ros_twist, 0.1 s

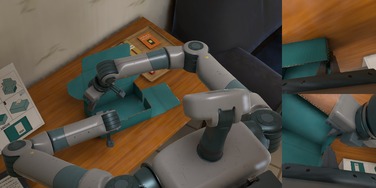R 631 98 108, 22 20 -95, -40 91 10, 0. L 604 100 28, 59 0 -81, 2 100 2, 9. Base. Camera -324 468 1420, 54 -34 -77, -49 -87 5

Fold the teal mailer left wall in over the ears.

right_twist: {linear: {x: 0.000, y: 0.000, z: -0.049}, angular: {x: 0.00, y: 0.00, z: 0.00}}
right_gripper: {position: 0.000}
left_twist: {linear: {x: 0.000, y: 0.000, z: 0.000}, angular: {x: 0.00, y: 0.00, z: 0.00}}
left_gripper: {position: 0.008}
cmd_vel: {linear: {x: 0.000, y: 0.000}, angular: {z: 0.00}}
